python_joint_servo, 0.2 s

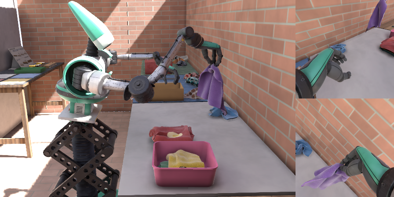R joints 87 27 -36 83 49 -81 15, 671 -138 381, 32 10 -94, 89 30 33, 0, tips 15 35 124, 22 49 125, 2 49 126, -13 47 121, -27 48 109. L joints 94 89 -85 103 127 -51 -8, 494 320 196, -7 -53 -85, -95 29 -10, 40, tips 15 -19 124, 21 -75 125, 4 -74 125, -13 -74 122, -28 -77 109. Torso joints 223. Base. Camera 348 -1544 600, 0 96 -27, 100 0 -2
right.servo_j([1.515, 0.476, -0.632, 1.441, 0.849, -1.413, 0.267])
right.gripper.move(0.000)
right.move_thumb(0.015, 0.035, 0.124)
right.move_index(0.022, 0.049, 0.125)
right.move_middle(0.002, 0.049, 0.126)
right.move_ring(-0.013, 0.047, 0.121)
right.move_little(-0.027, 0.048, 0.109)
left.servo_j([1.649, 1.557, -1.490, 1.793, 2.210, -0.882, -0.135])
left.gripper.move(0.040)
left.move_thumb(0.015, -0.019, 0.124)
left.move_index(0.021, -0.075, 0.125)
left.move_middle(0.004, -0.074, 0.125)
left.move_ring(-0.013, -0.074, 0.122)
left.move_little(-0.028, -0.077, 0.109)
torso.move(0.223)
base.move(0.000, 0.000, 0.000)

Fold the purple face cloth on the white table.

right.servo_j([1.529, 0.431, -0.656, 1.476, 0.796, -1.434, 0.353])
right.move_thumb(0.020, 0.074, 0.105)
right.move_index(0.018, 0.027, 0.114)
right.move_middle(0.006, 0.037, 0.120)
right.move_ring(-0.013, 0.048, 0.122)
right.move_little(-0.027, 0.049, 0.109)
left.servo_j([1.639, 1.532, -1.490, 1.748, 2.280, -0.879, -0.128])
